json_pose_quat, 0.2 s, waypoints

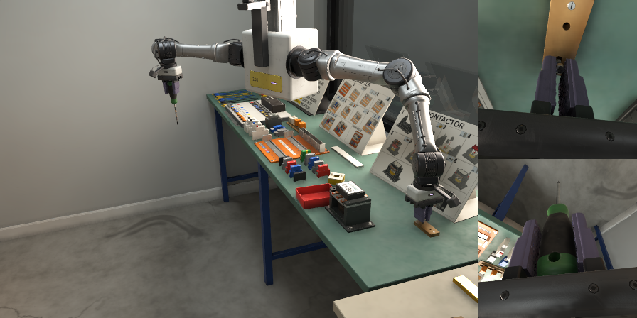R 419 -239 314, 0 0 -100, 48 -87 0, 31. L 188 817 36, 1 1 -100, 92 -39 0, 8. Base. Camera 1297 1376 763, -55 -73 -40, -78 62 -7
{"right": {"position": [0.419, -0.239, 0.314], "rotation": [0.000, 0.968, 0.250, 0.002], "gripper": 0.031}, "left": {"position": [0.188, 0.817, 0.036], "rotation": [0.003, -0.835, -0.551, -0.006], "gripper": 0.008}, "base": [0.000, 0.000, 0.000]}

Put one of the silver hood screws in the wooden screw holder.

{"right": {"position": [0.419, -0.241, 0.315], "rotation": [0.001, 0.969, 0.249, 0.001], "gripper": 0.000}, "left": {"position": [0.187, 0.812, 0.032], "rotation": [0.001, -0.838, -0.545, -0.003], "gripper": 0.000}}
